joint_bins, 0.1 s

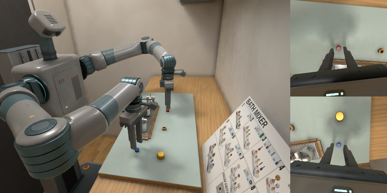R joints 94 37 -90 120 -86 91 -81, 506 -141 66, 0 0 -100, -26 -96 0, 37. L joints 105 42 -106 106 99 -81 77, 590 223 66, -1 0 -100, 26 -97 0, 37. Torso joints 600. Base. Camera 713 -698 556, -25 87 -42, 97 25 -5

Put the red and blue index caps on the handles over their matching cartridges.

127 128 127 129 125 127 128 73 127 129 128 129 126 130 128 73 128 128 128 128
